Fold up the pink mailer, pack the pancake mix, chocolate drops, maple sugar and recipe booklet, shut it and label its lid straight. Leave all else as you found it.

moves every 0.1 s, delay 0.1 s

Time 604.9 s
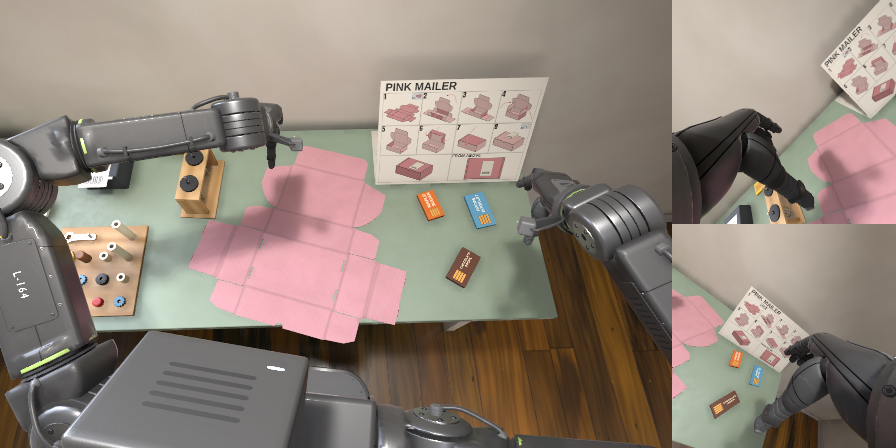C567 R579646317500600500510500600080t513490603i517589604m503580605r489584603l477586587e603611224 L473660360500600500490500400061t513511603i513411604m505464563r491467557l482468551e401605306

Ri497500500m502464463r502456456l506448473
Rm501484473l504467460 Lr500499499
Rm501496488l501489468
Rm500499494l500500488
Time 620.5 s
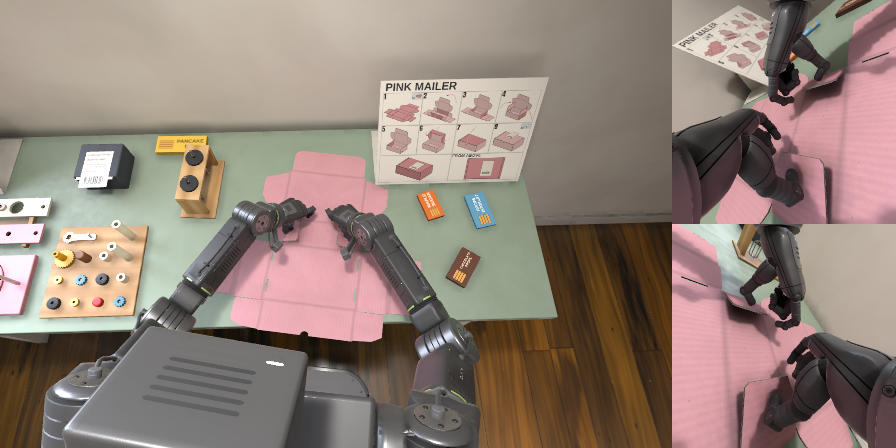C567 R504751353495600506436492577029t514510591i513568592m505537562r492534556l482533550e556699267 L477751356507600505420509440028t513489591i513432591m505464562r492466556l482467550e415703278

R507472435500483501500t499501500 L477472438500517500500
R513487426499480501500 L470487430499520500500
R519496422499479501500 L464496428499521500500
R526504422499479500500 L457504431499521500500
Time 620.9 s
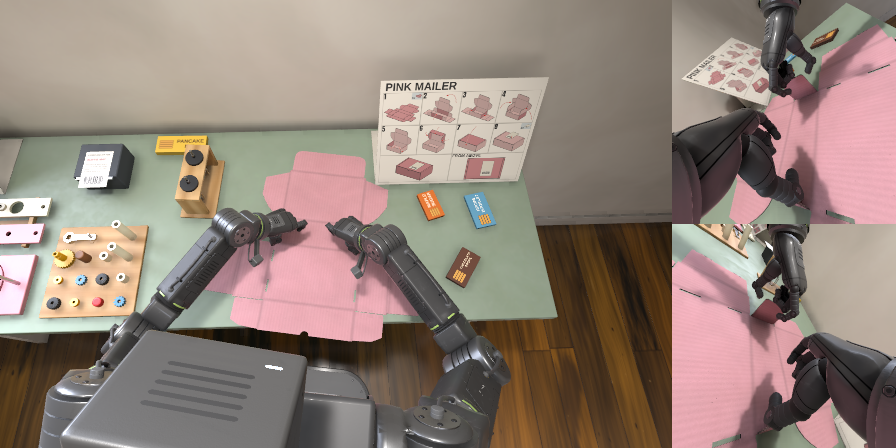C567 R506740336494600507425491565028t513511591i513568592m505537562r492534556l482533550e569697257 L471740340508600505412509453028t513489591i513432591m505464562r492466556l482467550e401703270

R533509424499479500500 L451509434499521500500
R537512425499480500500 L446512436499520500500
R540514427499480500500 L444514438499520500500e447469461
R539518431499481500500 L446519441499519500500
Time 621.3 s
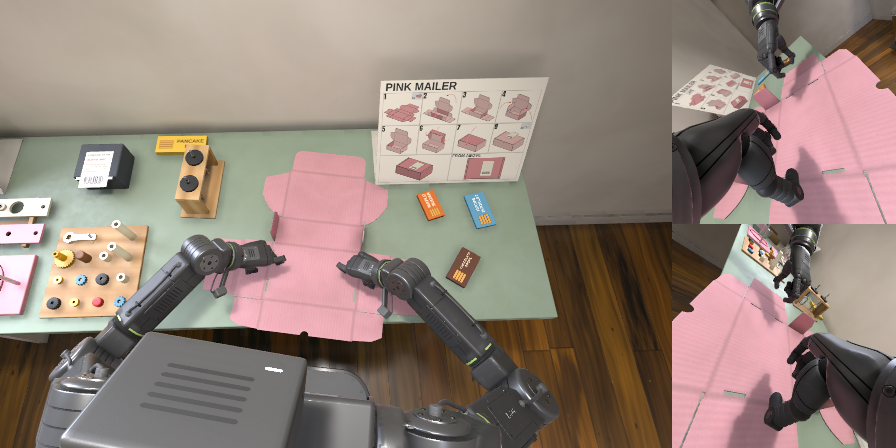C567 R517742309493600505411491545028t513511591i513568592m505537562r492534556l482533550e588687239 L455742317508600503403509476028t513489591i513432591m505464562r492466556l482467550e379696254

R535523438499483500500 L452523448499517500500
R525530456499488500500 L466530463499513500500
R515533475 L480533478
R507526489499497500500 L491527490
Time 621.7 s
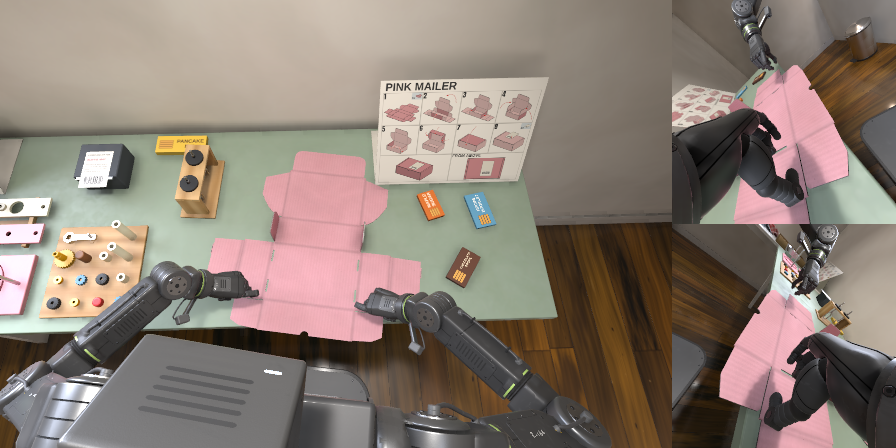C567 R526748293492600504405491531028t513511591i513568592m505537562r492534556l482533550e595679232 L442748303509600502401509491028t513489591i513432591m505464562r492466556l482467550e370689246

hold
R501506498
hold
hold
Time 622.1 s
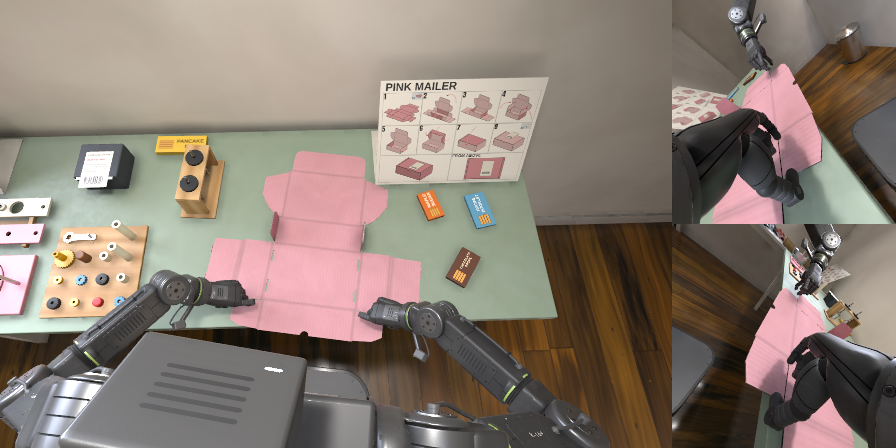C567 R528755290492600503405491528028t513511591i513568592m505537562r492534556l482533550e594681231 L439755301509600501401509494028t513489591i513432591m505464562r492466556l482467550e371690245

hold
hold
hold
R499500500
hold
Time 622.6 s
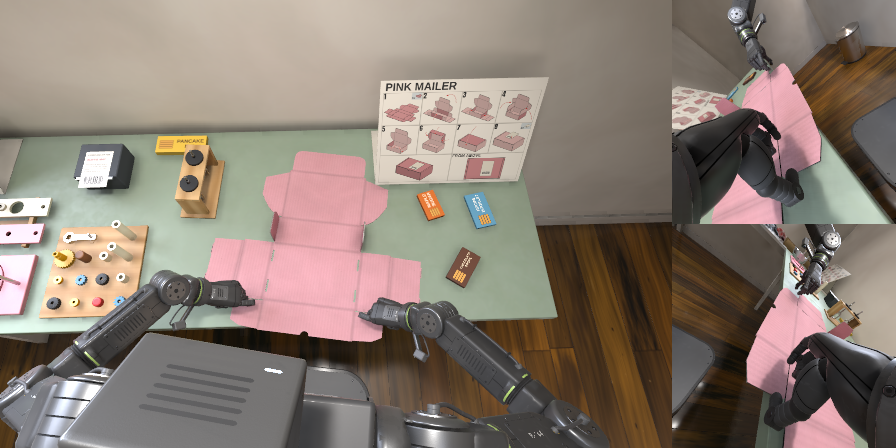C567 R528755290492600502404491528028t513511591i513568592m505537562r492534556l482533550e594681231 L439755300509600501401509494028t513489591i513432591m505464562r492466556l482467550e371690245

hold
hold
R499507498 L500507499
R499513498 L500513499
R499515498 L500516499
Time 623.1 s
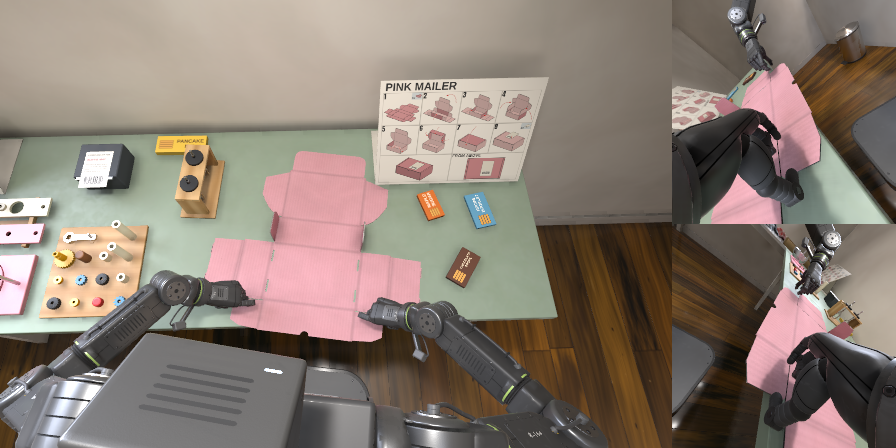C567 R528756290492600503404491528028t513511591i513568592m505537562r492534556l482533550e593681231 L439756300509600501401509494028t513489591i513432591m505464562r492466556l482467550e371690245

R499512498 L500514499
R497507499 L502509499
R495503499 L505505499
R492501500 L508503498
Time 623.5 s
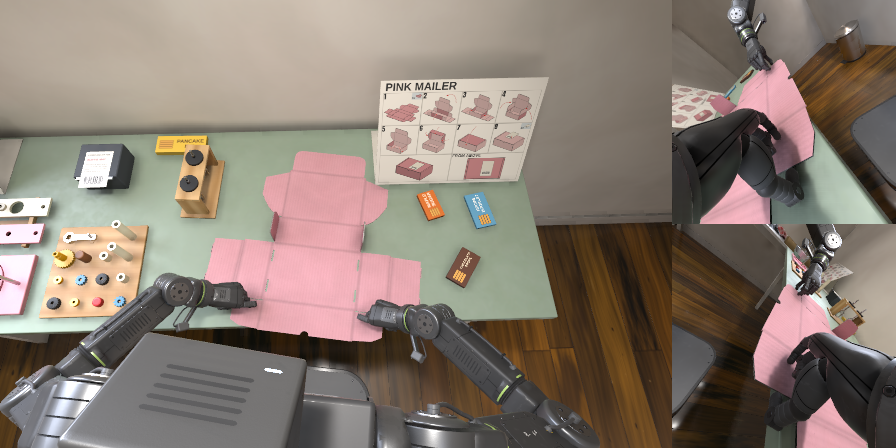C567 R527760290492600502404491528028t513511591i513568592m505537562r492534556l482533550e592683231 L440760300509600501401509494028t513489591i513432591m505464562r492466556l482467550e373692245

R492499501 L509502498
R494497501 L507498498
R496493500 L505493498
R496487500 L505487498
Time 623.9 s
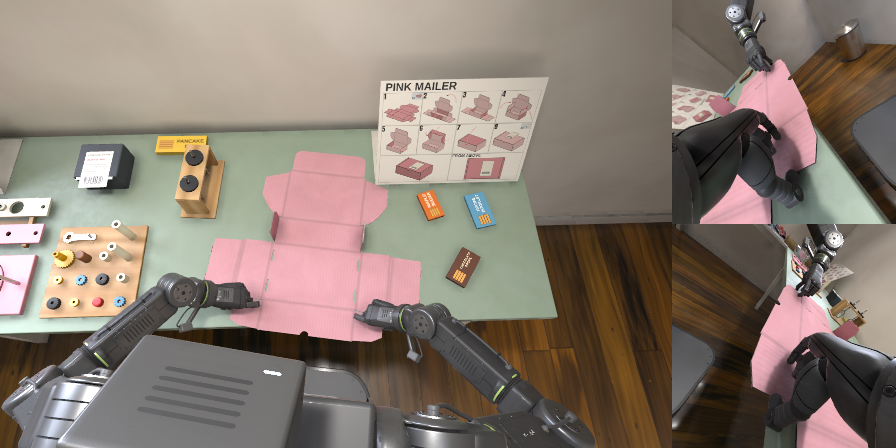C567 R525759290492600503404492528030t513510591i513568592m505537562r492534556l482533550e591685232 L441760300508600501400508494030t513490591i513432591m505464562r492466556l482467550e374693245

R494481500t500502499 L506481498
R490475500 L510474497
R485470501500501501500t500503498 L515470496t500497498
R478469502500503501500t500505498 L522468496500498499500t501496498
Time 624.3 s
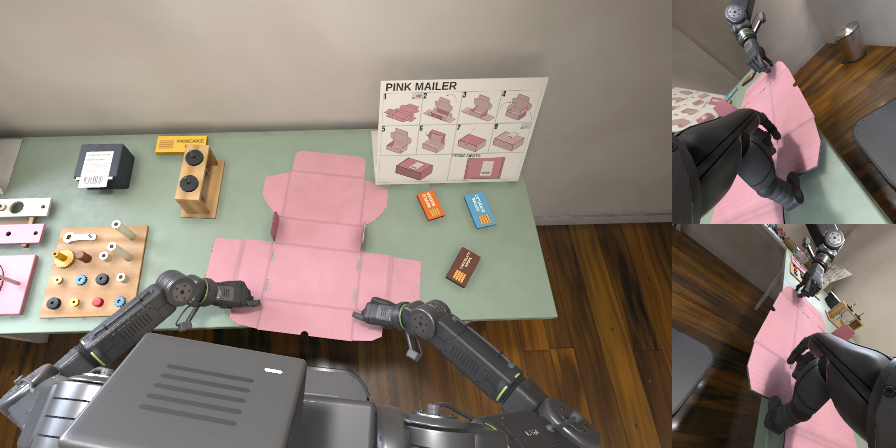C567 R524754290492600503404492528032t513508592i513568592m505537562r492534556l482533550e592683232 L443754300508600501400508495032t512492592i513432591m505464562r492466556l482467550e373691246

R471470503500505501500 L529470496500495499500t501494497
R465476505500511501500t500507497 L535475497499488499500
R460482506500518501500 L540482498499482499500t502493498e523522489
R458492508500523501500t502507498 L542492499499477498500e532529482
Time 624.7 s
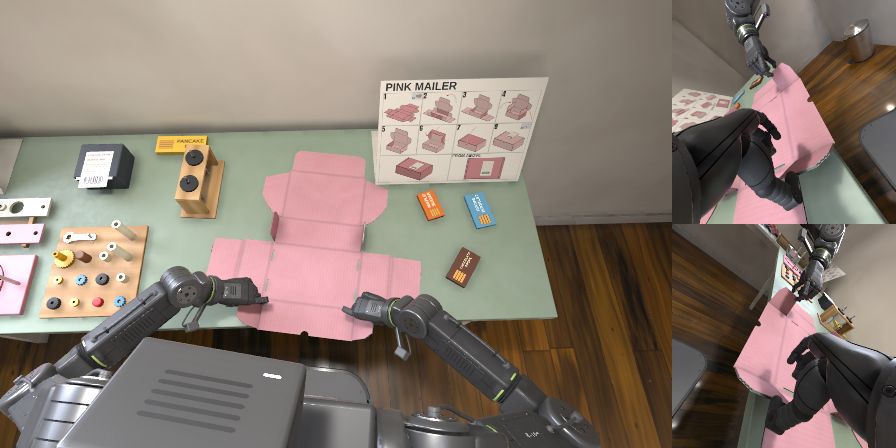C567 R516744291493600503406492534030t511510590i513568592m505537562r492534556l482533550e592683233 L451743299507600502401507488029t511490590i513432591m505464562r492466556l482467550e373691246

R458501510500525502500 L542501500500475498500e540533476
R463509510500525502500t503500500 L539509500500476498500
R469514509500523501500t502497501 L533515500500478499500t502503501
R477521507500519501500t501494502 L525522500500482499500t501505501
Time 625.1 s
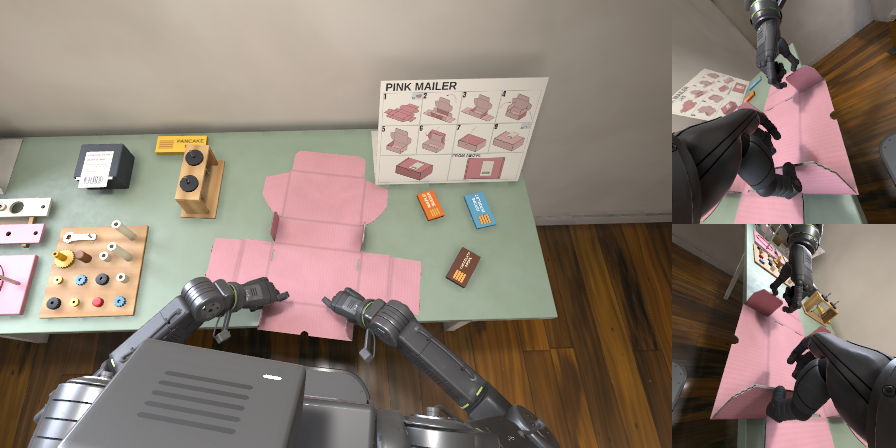C567 R503744294493600505420492559023t514517589i513568592m505537562r492534556l482533550e578697228 L464743299507600503408508461022t514483589i513432591m505464562r492466556l482467550e387703239

R482524505501515501500t500494501 L518525500500485499500t501506501
R486525502501513500500 L513525499501487499500t500504501
R489525501501512500500t500497500 L511525499501487500500t500504500
R492524501500512500500t500497500 L508524499501487500500t499503500
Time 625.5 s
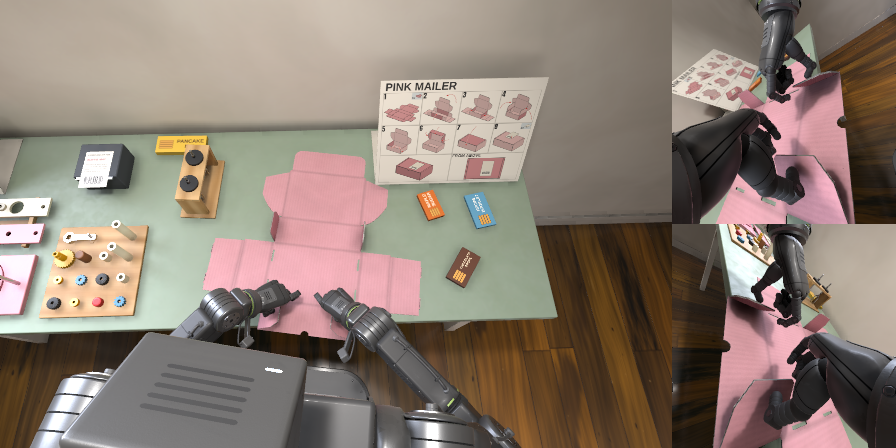C567 R498750296494600506429492570028t514512590i513568592m505537562r492534556l482533550e570702225 L469750300508600504414508449028t514488590i513432591m505464562r492466556l482467550e393706234

R495523501500512500500t499498500 L505523500500488500500
R498518501500509500500 L503518500500491500500
R499512500 L501512500
R499506500 Lt499501500
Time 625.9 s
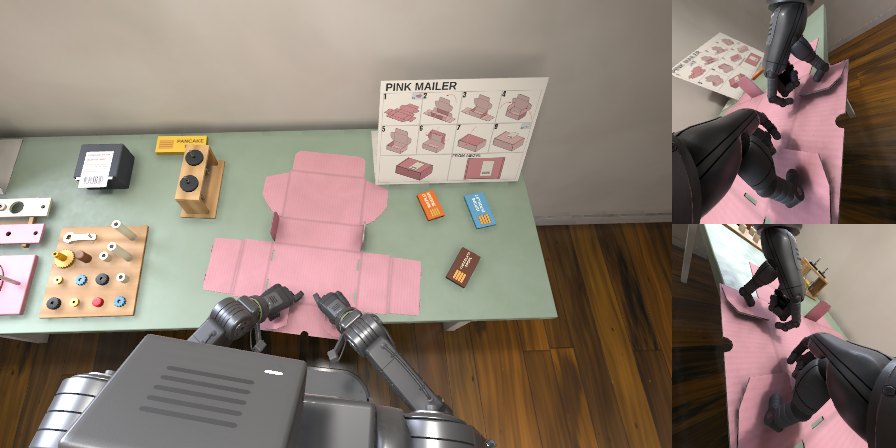C567 R497757297494600506438492578029t513510591i513568592m505537562r492534556l482533550e562706220 L471757300507600505421509439029t513490591i513432591m505464562r492466556l482467550e401708229

L500503499
L500503500
R500503500
Rt501500500 Lt501501500
Lt501500500
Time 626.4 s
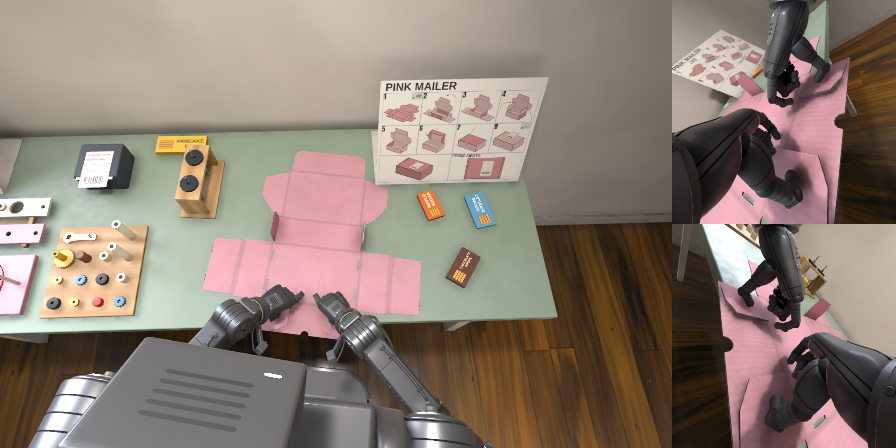C567 R497757296495600506438492578029t512510591i513568592m505537562r492534556l482533550e562706220 L471757299507600505422508438029t512490590i513432591m505464562r492466556l482467550e401708228

R500500500 L499501500
R500485500 L499488500
R501468501 L500473502
R508453507501496500500 L501460507500503500500t501500500
R518449513501492500500t500501500 L503456514500506501500
R533457525500485500500 L506468529499513502500
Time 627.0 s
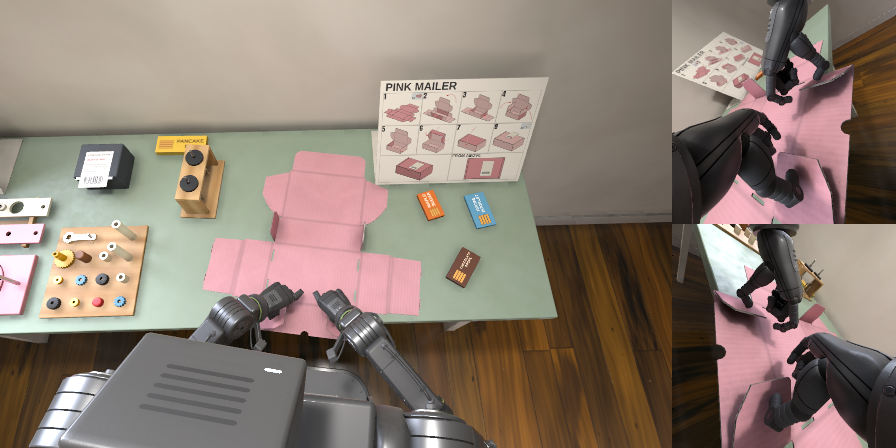C567 R497750297494600506438491578029t513510591i513568592m505537562r492534556l482533550e563706220 L471751300507600505422508439029t513489591i513432591m505464562r492466556l482467550e401708229

R547469535500479500500e554466547 L510482544498520504500e504502568
R559481539499475500500e557456547 L512497558498525505500e509498582
R568490537499474500500e552452539 L512505564498527505500e516492585
R574496529500474501500e545453528 L511515557498525504500e518490573
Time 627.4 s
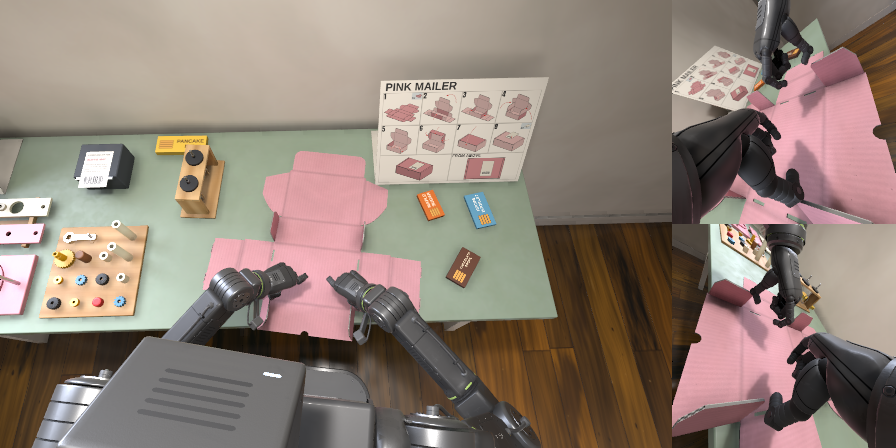C567 R509739306494600506424492565028t513511591i513568592m505537562r492534556l482533550e578697233 L473744311504600503412505453029t514489591i513432591m505464562r492466556l482467550e401709247

R578502521500475501500e534460518 L508524545498520503500
R580506515501476501500e524470512 L505531527499513501500
R579510512501477501500 L502533513
R569520509501479501500 L500530504
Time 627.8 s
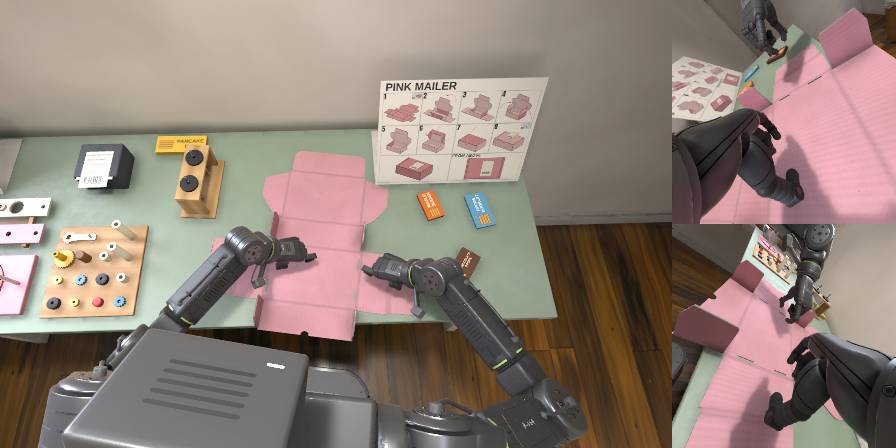C567 R532740314493600503409492541028t513511591i513568592m505537562r492534556l482533550e591684240 L476750327500600500403500475029t514489591i513432591m505464562r492466556l482467550e407706266

R555530507500483501500 L499525500
R534538504500489500500 L499520499
R517539501 L499516499
R505529500 L499511499
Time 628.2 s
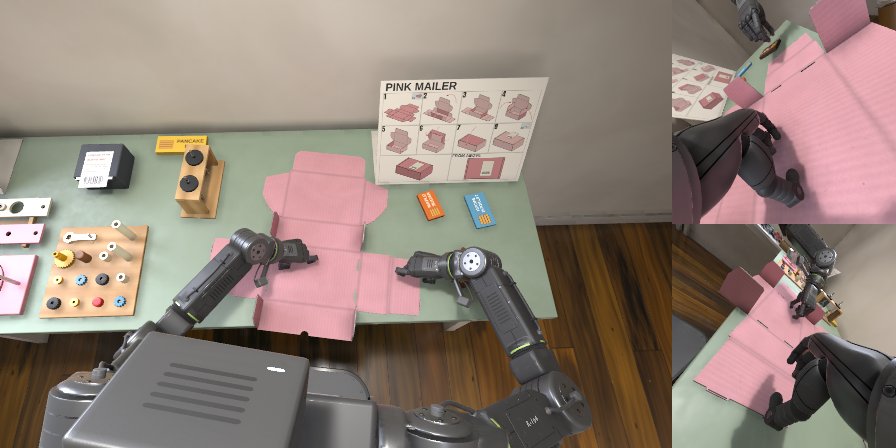C567 R552748316490600502403490523028t513511591i513568592m505537562r492534556l482533550e590683244 L477759328500600500403500477029t514489591i513432591m505464562r492466556l482467550e409706267

R500517499500499499500 Lt499500500
Lt499500500
Li500501501
hold
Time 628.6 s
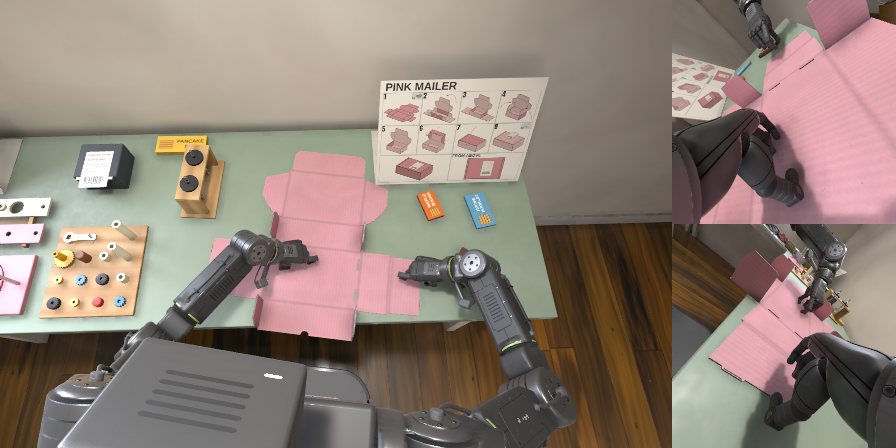C567 R553755316491600502403491520028t513511591i513568592m505537562r492534556l482533550e587687246 L477760328500600500403500477029t513489590i513431591m505464562r492466556l482467550e409706268

hold
Li500501501
hold
R500500501 Li500502501
hold
Li500502502
hold
R499500501
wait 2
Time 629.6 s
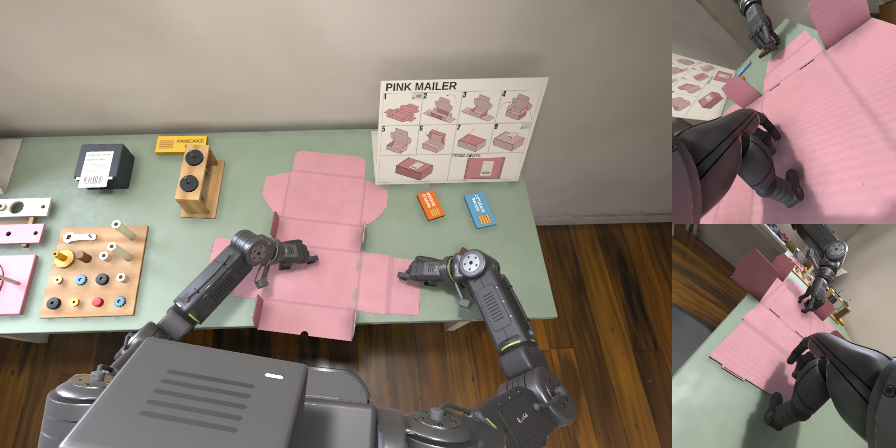C567 R553755316491600502403491520028t513511591i513568592m505537562r492534556l482533550e587687246 L477759328500600500403500477029t513489590i513432591m505464562r492466556l482467550e409706267

R499507501
R500514502 Lt499499500
R499517501
R499514501
R496509501
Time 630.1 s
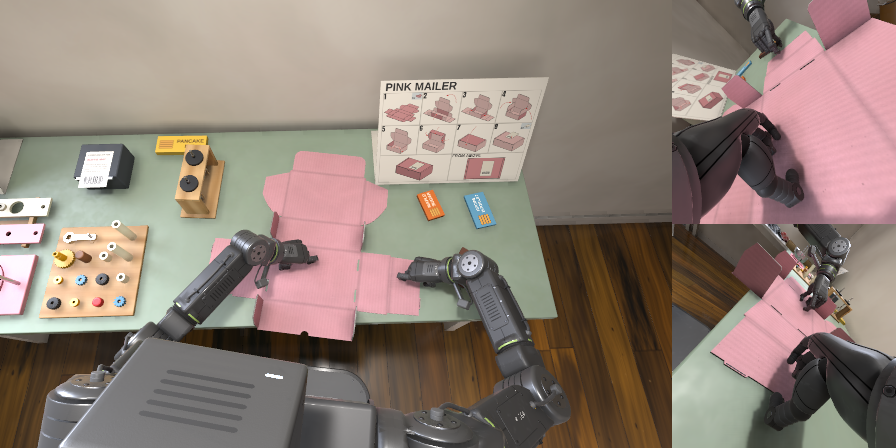C567 R553758317491600502403491520028t513511591i513568592m505537562r492534556l482533550e585688247 L477759328500600500403500477029t513489590i513432591m505464562r492466556l482467550e409706267

R494505502
R492503502
R490502502
Rt500499500
